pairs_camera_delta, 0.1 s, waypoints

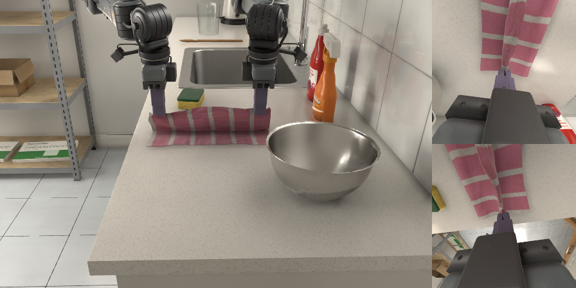R -137 -83 964, 0 85 53, 0 53 -85, 2. L 106 -86 972, 0 85 53, 0 -53 85, 2. Camera 444, 0 -89 -46

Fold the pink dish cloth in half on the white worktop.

R: position x=+0 y=+39 z=-11 rotation rx=+0.2 ry=+0.0 rz=+0.0 grip=-1 | L: position x=+1 y=+39 z=-10 rotation rx=-0.3 ry=+0.0 rz=+0.0 grip=-2
